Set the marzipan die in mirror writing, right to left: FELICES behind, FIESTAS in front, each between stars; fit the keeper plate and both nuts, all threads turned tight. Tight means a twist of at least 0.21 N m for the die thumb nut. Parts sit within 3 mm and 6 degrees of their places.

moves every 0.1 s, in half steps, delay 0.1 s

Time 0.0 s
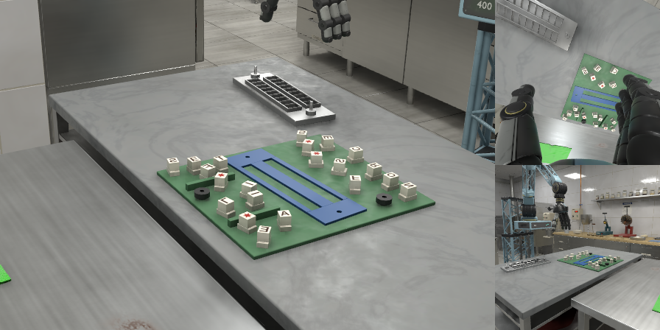C525 R528606663500600500575500434152t500408676i530590678m500590678r470590678e602461710

hold
Ri500503499r500503499
Ri500513494r500513494
Ri500520490r500520490
Ri500528482r500528482
Ri500522485r500522485
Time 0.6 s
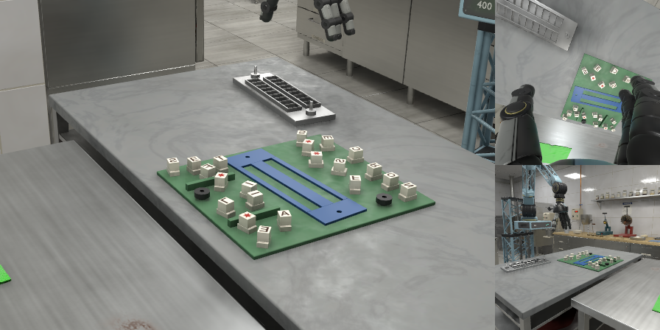C525 R528606663500600500575500434152t500408676i530609669m500590678r470609669e602461710

Ri500515489r500515489
Ri500507494r500507494
hold
Ri500501499r500501499
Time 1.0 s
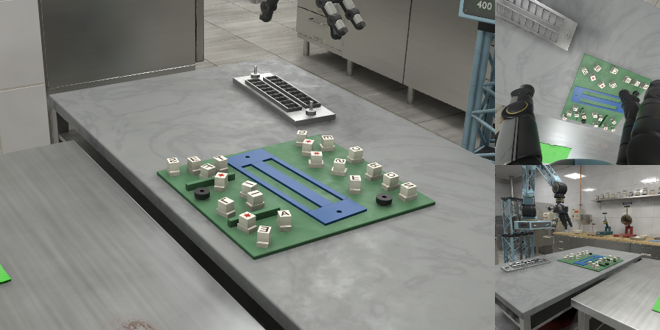C525 R528606663500600500575500434152t500407676i530622660m500590678r470622660e602461710

R501504496t500504500m500497500
R502508492500498500500t500507500m500493500
R504518483498492500500t500510500m500490500
R507530473499486498500t500511500m500489500
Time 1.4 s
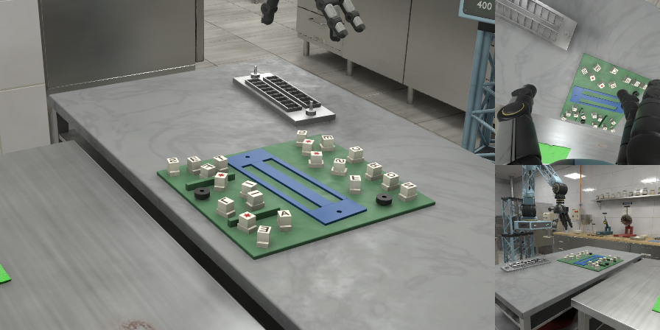C525 R529608661500600500577500436146t500414676i530623659m500583679r470623659e600462710

R508538467499484498500t500510499m500490499
R507540463499482498500t500508499m500490499
R509538463499480498500t500506499m500490499
R509538463497478497500t500506500m500489500
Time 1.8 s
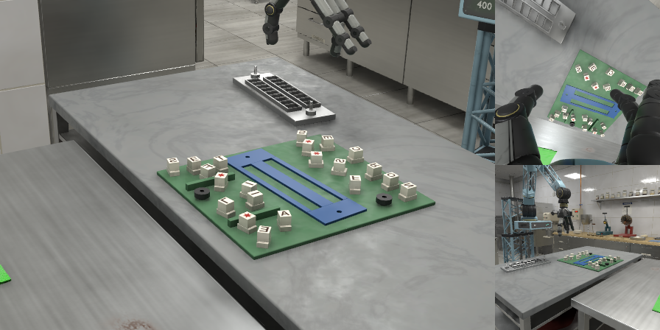C525 R531616653503600499585498447122t500425676i530623659m500570678r470623659e593467707

R509538465497478497500t500507500m500489500
R507538465497478497500t500508500m500488500
R507538465497476497500t500509500m500488500
R509540463499476498500t500509500m500488500
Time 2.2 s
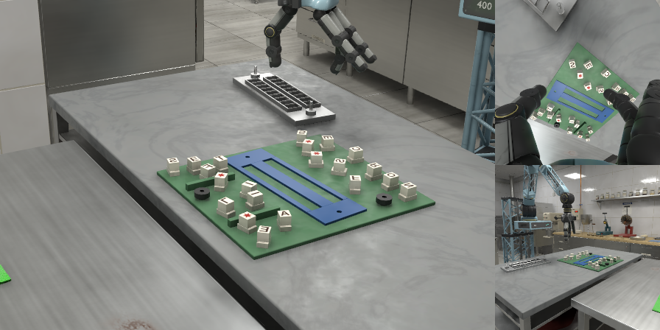C525 R532625645505600498593494463101t500432676i530623659m500556678r470623659e585473704

R509538463499476496500t500509500m500488500
R509538463499476496500t500509500m500488500
R509538465499478498500t500509500m500488500
R509538465499478498500t500509500m500488500
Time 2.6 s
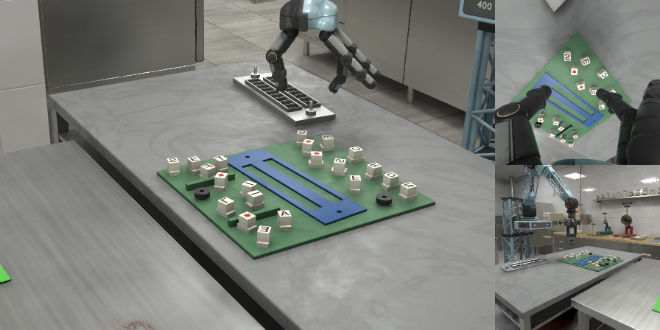C525 R534633638509600499598491480077t500442676i530623659m500542678r470623659e578480700

R509538463499478498500t500509500m500488500
R509540465499480496500t500510500m500488500
R506540467499484498500t500511500m500490500
R506542468499486498500t500512500m500496500
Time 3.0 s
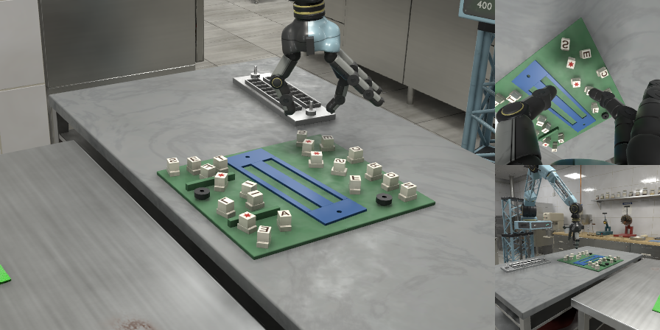C525 R536642630512599500599488495053t500452676i530623659m500528678r470623659e571488695

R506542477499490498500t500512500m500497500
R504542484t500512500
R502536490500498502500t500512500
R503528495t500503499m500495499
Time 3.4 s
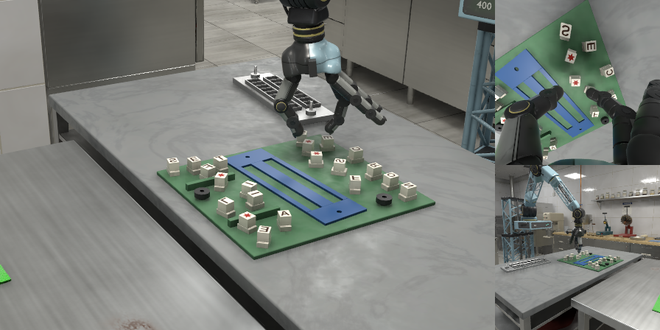C525 R536651626513599500599487500037t500465676i530623659m500526678r470623659e567495691

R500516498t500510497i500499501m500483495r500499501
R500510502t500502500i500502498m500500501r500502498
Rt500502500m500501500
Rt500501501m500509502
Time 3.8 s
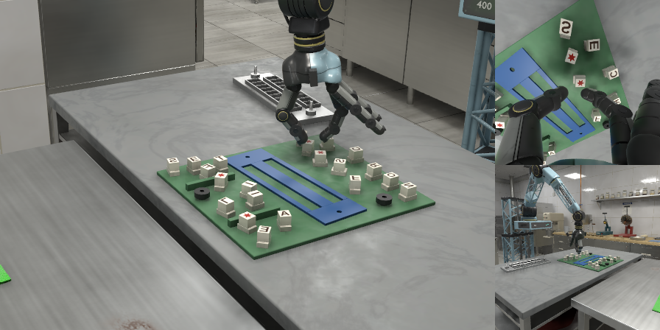C525 R536654626512599500599488500027t500470675i530622659m500520677r470622659e566497690

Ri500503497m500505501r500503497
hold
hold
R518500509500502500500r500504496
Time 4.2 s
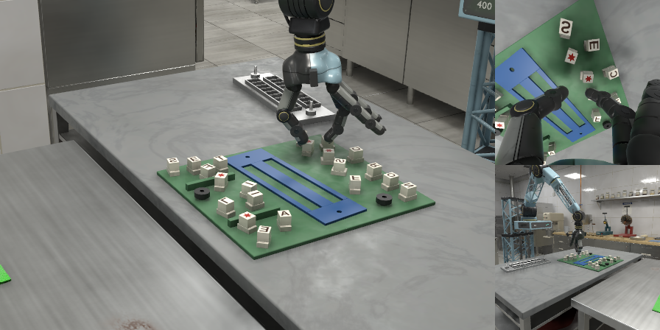C525 R536653626512599500599488500030t500472676i530622659m500525678r470622659e566496690

R544500523500504498500i500504496
R545500524
hold
hold
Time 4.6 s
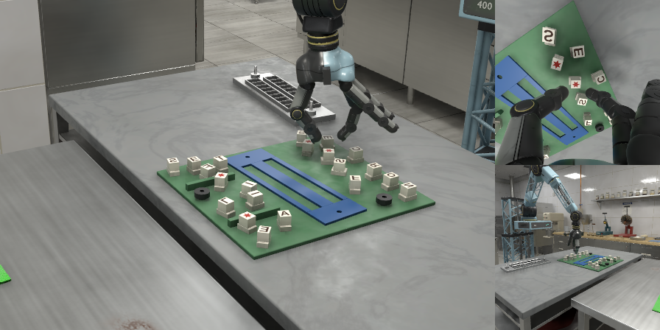C525 R544653629512599500599488498030t500472676i530622659m500525678r470622659e569493691

R498500500
hold
R502506500
R500520502
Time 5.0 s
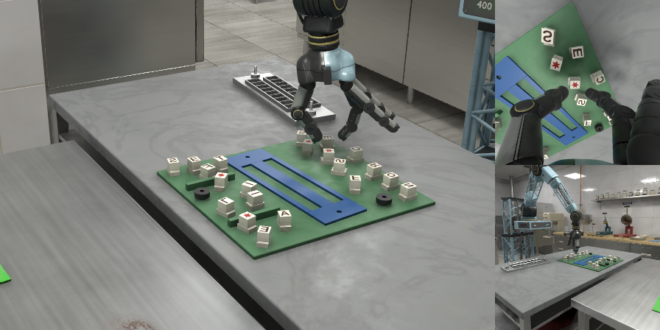C525 R544654629513599500599487498030t500472676i530622659m500525678r470622659e568493691

R500532502
R500540500500498500500
R502534500
R502522500
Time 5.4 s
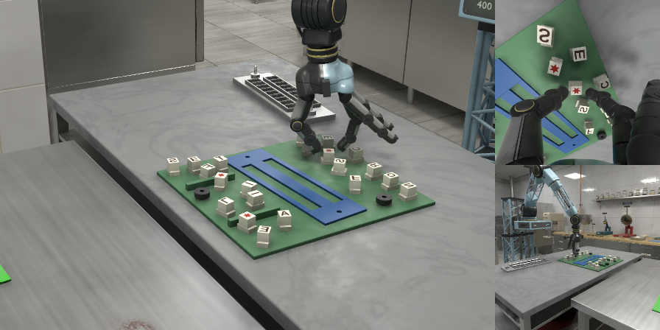C525 R544662630513599500599487499030t500472676i530622659m500525678r470622659e565498689

R500508500
hold
R500502500
hold
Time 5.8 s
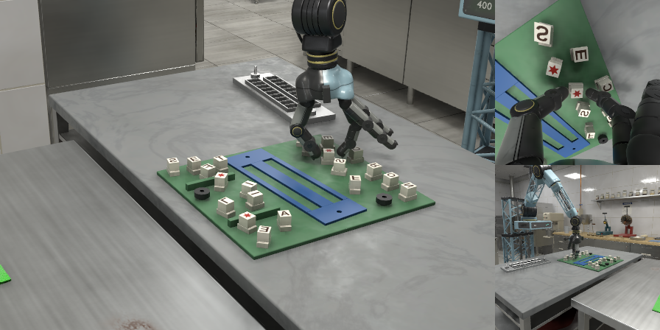C525 R544663630513599500599487499030t500472676i530622659m500525678r470622659e565499688

Ri500503498r500503498
Rt500503500m500496500
Rt500504500m500495500
Rt500504500
